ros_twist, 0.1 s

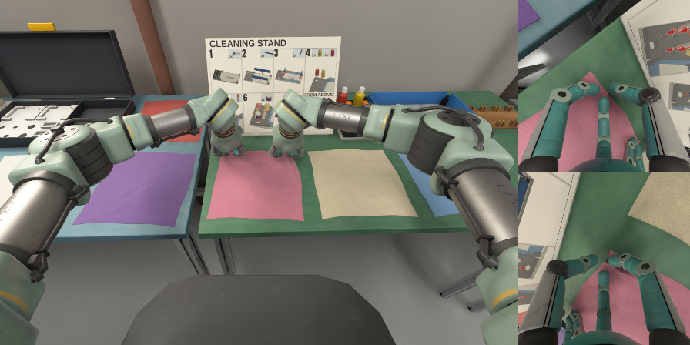R 657 -83 18, 42 -1 -91, -91 2 -42, 19, tips 0 -19 146, 15 8 146, -15 9 146. L 662 87 17, 42 -2 -91, 91 -3 42, 16, tips 0 17 145, 13 -8 144, -13 -7 145. Base. Head 0 48. Camera 106 0 533, 66 0 -75, 0 -100 0

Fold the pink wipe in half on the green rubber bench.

right_twist: {linear: {x: 0.000, y: 0.000, z: 0.000}, angular: {x: 0.00, y: 0.00, z: 0.00}}
right_gripper: {position: 0.012}
right_thumb: {thumb_x: 0.000, thumb_y: -0.054, thumb_z: 0.037}
right_index: {index_x: 0.078, index_y: 0.042, index_z: 0.048}
right_middle: {middle_x: -0.089, middle_y: 0.044, middle_z: 0.047}
left_twist: {linear: {x: 0.000, y: 0.000, z: 0.000}, angular: {x: 0.00, y: 0.00, z: 0.00}}
left_gripper: {position: 0.014}
left_thumb: {thumb_x: 0.000, thumb_y: 0.041, thumb_z: 0.026}
left_index: {index_x: 0.048, index_y: -0.030, index_z: 0.041}
left_middle: {middle_x: -0.068, middle_y: -0.034, middle_z: 0.041}
cmd_vel: {linear: {x: 0.000, y: 0.000}, angular: {z: 0.00}}
head: {pan: 0.00, tilt: 0.00}
